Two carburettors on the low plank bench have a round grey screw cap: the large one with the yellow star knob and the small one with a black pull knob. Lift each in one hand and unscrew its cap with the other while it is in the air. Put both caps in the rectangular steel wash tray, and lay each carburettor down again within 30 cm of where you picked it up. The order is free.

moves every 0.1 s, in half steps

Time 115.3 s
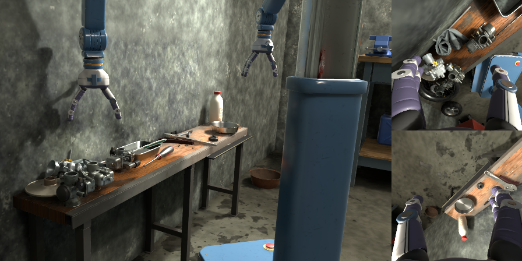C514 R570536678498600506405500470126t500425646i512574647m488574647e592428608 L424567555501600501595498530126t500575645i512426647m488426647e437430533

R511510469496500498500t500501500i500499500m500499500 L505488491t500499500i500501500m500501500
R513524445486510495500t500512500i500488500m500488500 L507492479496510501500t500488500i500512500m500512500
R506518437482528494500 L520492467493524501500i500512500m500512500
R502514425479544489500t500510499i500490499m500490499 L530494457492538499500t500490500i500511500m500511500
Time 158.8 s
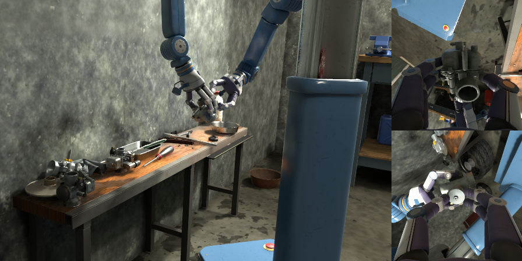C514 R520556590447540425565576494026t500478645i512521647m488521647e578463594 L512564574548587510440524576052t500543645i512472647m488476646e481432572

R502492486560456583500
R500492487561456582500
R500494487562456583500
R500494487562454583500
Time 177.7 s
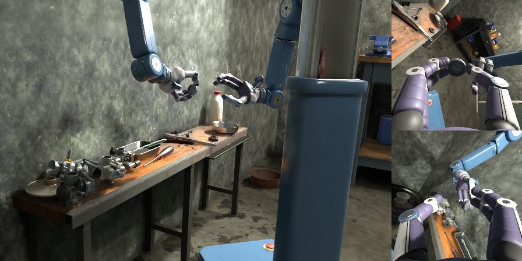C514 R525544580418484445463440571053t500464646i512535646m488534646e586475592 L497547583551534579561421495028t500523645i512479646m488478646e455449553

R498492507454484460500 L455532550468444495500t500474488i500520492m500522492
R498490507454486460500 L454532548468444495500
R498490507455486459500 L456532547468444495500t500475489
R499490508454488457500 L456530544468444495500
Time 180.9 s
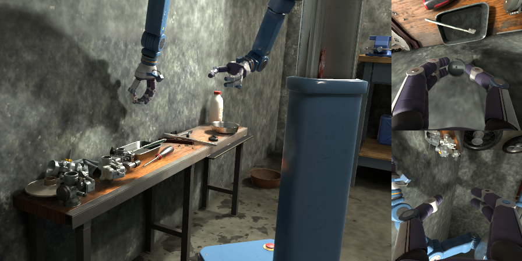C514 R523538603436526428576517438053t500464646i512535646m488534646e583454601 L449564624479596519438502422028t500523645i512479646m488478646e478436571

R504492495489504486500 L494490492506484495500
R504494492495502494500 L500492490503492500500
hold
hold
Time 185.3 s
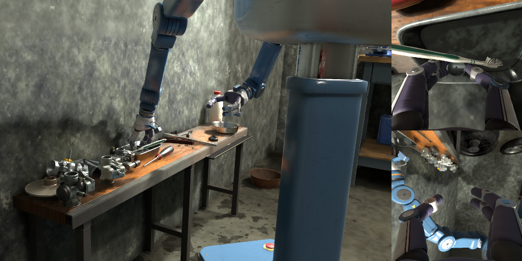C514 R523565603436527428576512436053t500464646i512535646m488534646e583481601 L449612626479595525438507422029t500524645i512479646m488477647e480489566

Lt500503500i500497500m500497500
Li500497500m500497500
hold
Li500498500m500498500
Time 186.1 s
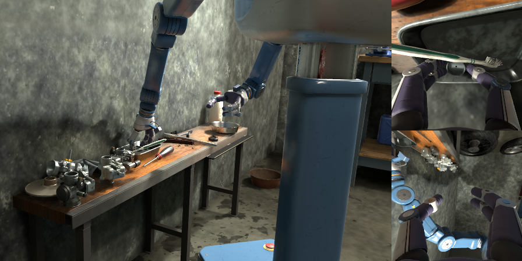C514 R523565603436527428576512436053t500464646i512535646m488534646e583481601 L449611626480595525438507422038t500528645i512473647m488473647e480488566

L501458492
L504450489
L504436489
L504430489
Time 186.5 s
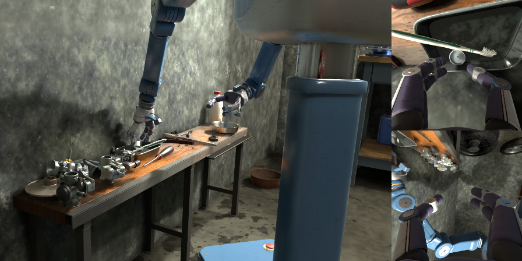C514 R523565603436527428576512436053t500464646i512535646m488534646e583481601 L449602626480595525438508422038t500528645i512473647m488473647e478476569

L504430489
L506440488
L506460488
L506478488
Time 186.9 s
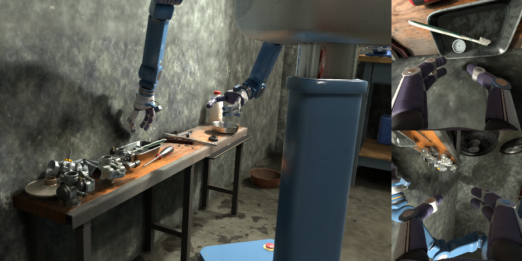C514 R523565603436527428576512436053t500464646i512535646m488534646e583481601 L448592626480595525438508422038t500528645i512473647m488473647e477465571

L505490486500500500500
hold
hold
hold
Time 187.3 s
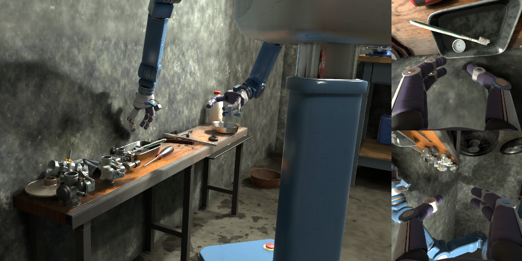C514 R523565603436527428576512436053t500464646i512535646m488534646e583481601 L448591626481595525438508422038t500528645i512473647m488473647e477464570

R502494499491506489500 L513484467489512506500t500506500i500494500m500494500
R502492506483510475500 L517474444477528510500t500518500i500482500m500482500
R503490510476514463500 L519464427470542513500t500529500i500471500m500471500
R505488509472516458500 L516460416465548514500t500527500i500473500m500473500
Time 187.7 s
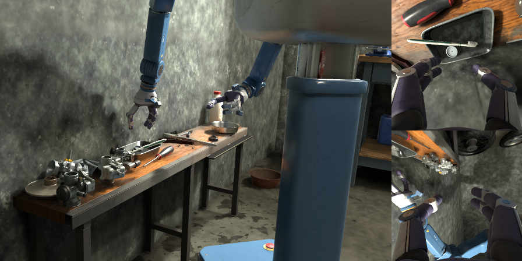C514 R523565605436529429573493432053t500464646i512535646m488534646e583480601 L451587618480597516425495434070t500544646i512457647m488457648e477457571

R502486509470518455500 L511460413464552513500m500483499
R502486509472518454500 L505462412465554510500
R502486509472518454500 L500468412465556507500
R502488506471518457500 L494474414468558505500
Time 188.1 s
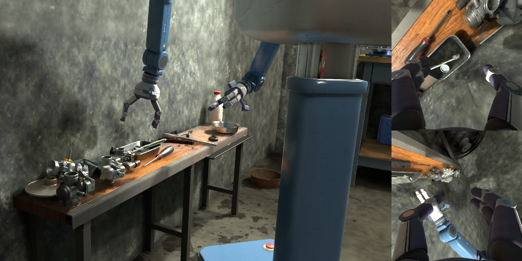C514 R523563609438535430555456429053t500464646i512535646m488534646e583477602 L452580602477597500407478472103t500561646i512440647m488441647e477446570

R502488503475516461500 L488482416470558501500
R503490500480514468500 L485488418473560498500
R502490499488508481500 L483496422475558497500
R502492496495504494500 L481502424476558496500
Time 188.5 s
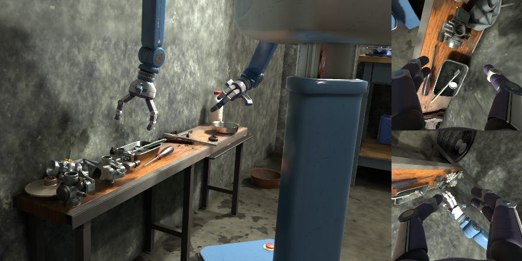C514 R523562611440539430536436433053t500464646i512535646m488534646e582475602 L449578587477597492404478518104t500561646i512440647m488440647e470442565

R502494493499502498500 L477506424477560493500
L472508425478562492500
L469510425479562493500
L469510428481560495500
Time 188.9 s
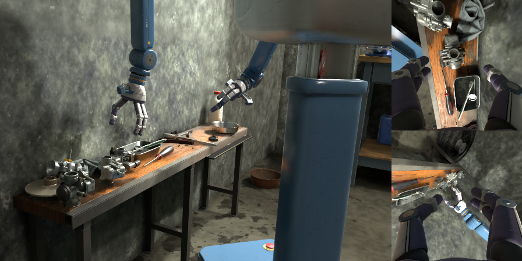C514 R523562611440539431535435433053t500464646i512535646m488534646e582475602 L443580573478597487421490560104t500561646i512440647m488440647e460443559

L466510427479560496500
L463506427478562497500
L462502431477562500500
L460500432477562503500
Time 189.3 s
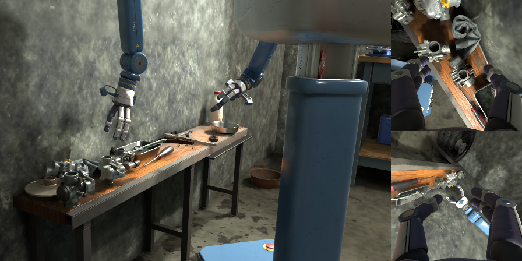C514 R524562611440539431535435433053t500464646i512535646m488534646e582475602 L435581561474595483454503589104t500561646i512440647m488440647e451445551

L460500435477562503500
L461498439474560502500
L463498443474560502500
L464502444476560501500
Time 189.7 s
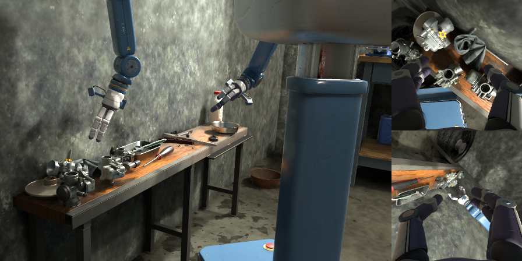C514 R524562611440539431535435433053t500464646i512535646m488534646e582475602 L428582551466592481491517598104t500561646i512440647m488440647e444448543

L466506443477562500500
L470508445477560500500
L473512442476560498500
L475516441476560498500
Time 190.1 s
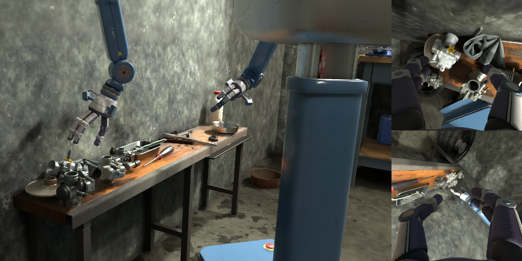C514 R524562611440539431535435433053t500464646i512535646m488534646e582475602 L420584539458589483538534586104t500561646i512440647m488440647e437452533

L479514448480552498500
L486512455483542498500
L492506471489524499500
L498502484494512499500
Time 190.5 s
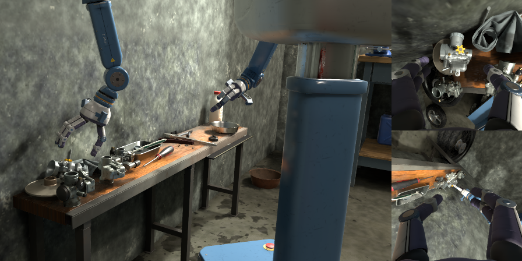C514 R523562611440539431535435433053t500464646i512535646m488534646e582475602 L417587531455588486562542566104t500561646i512440647m488440647e434456525

L499498493
hold
hold
hold
hold
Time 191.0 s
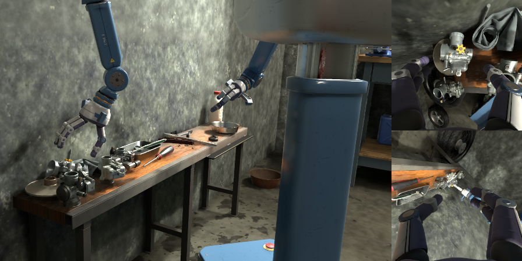C514 R524562611440539431535435433053t500464646i512535646m488534646e582475602 L417587531455588486563543565104t500561646i512440647m488440647e434456525

L498494494
hold
L499496493
hold
hold
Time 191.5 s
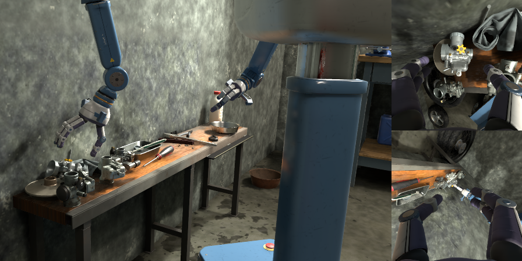C514 R524562611440539431535435433053t500464646i512535646m488534646e582475602 L416587531455588486563543565104t500561646i512440647m488440647e433456524

L491514492
L481530489499500498500
L477540490498502497500
L479542489
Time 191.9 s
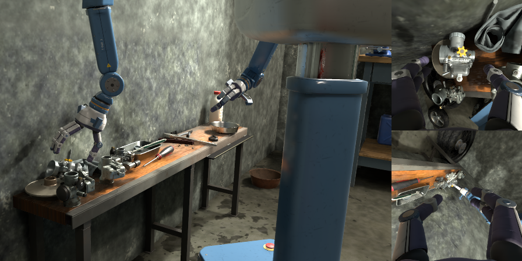C514 R524562611440539431535435433053t500464646i512535646m488534646e582475602 L414591530456588486564542564104t500561646i512440647m488440647e435460529

L479542486
L480538488
L484532489
L489526489
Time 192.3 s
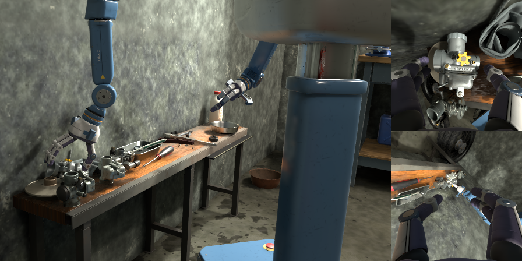C514 R524562611440539431535435433053t500464646i512535646m488534646e582475602 L409601529456589486564542564104t500561646i512440647m488440647e438468534

L493516491
L497506492
hold
hold
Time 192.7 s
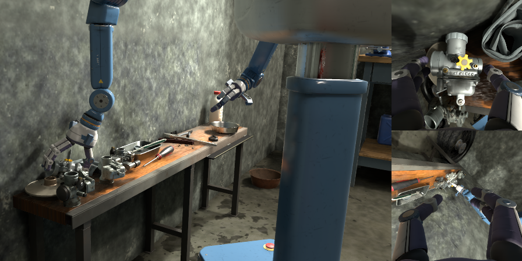C514 R524562611440539431535435433053t500464646i512535646m488534646e582475602 L408604528456589486564542564104t500561646i512440647m488440647e439471535

hold
L499498496t500493500i500504500m500505500
L499500498
Li500504500m500505500
Li500504500m500505500
